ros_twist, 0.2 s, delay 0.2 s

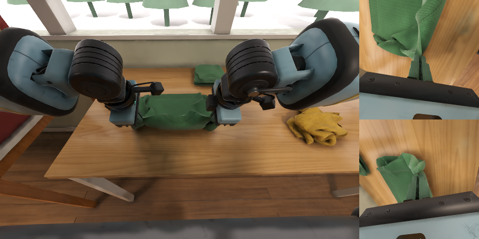R 479 -123 124, 34 0 -94, -94 2 -34, 4. L 481 127 126, 34 0 -94, -94 0 -34, 4. Base. Head -1 50. Camera 217 -2 421, 65 -2 -76, -2 -100 0

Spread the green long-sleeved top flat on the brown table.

right_twist: {linear: {x: -0.085, y: 0.001, z: -0.081}, angular: {x: -0.02, y: 0.10, z: 0.00}}
right_gripper: {position: 0.000}
left_twist: {linear: {x: -0.086, y: -0.001, z: -0.081}, angular: {x: 0.00, y: 0.10, z: 0.01}}
left_gripper: {position: 0.000}
cmd_vel: {linear: {x: 0.000, y: 0.000}, angular: {z: 0.00}}
head: {pan: 0.00, tilt: 0.00}
